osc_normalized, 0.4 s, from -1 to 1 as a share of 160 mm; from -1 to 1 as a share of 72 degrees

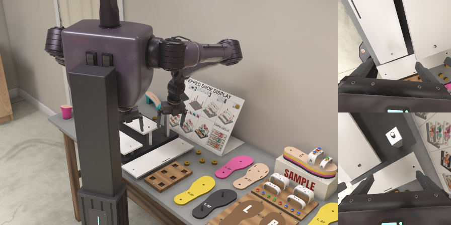R 400 -125 144, 1 14 -99, 56 -82 -11, 110. L 266 35 148, 7 -9 -99, 59 -80 11, 110. Base. Camera -1193 -585 1106, 84 25 -48, 28 -96 1

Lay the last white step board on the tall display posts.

[0.026, -0.185, -0.286, 0.016, 0.000, 0.215, -1.00, -0.336, -0.269, -0.291, -0.010, -0.006, 0.191, -1.00, 0.000, 0.000, 0.000]
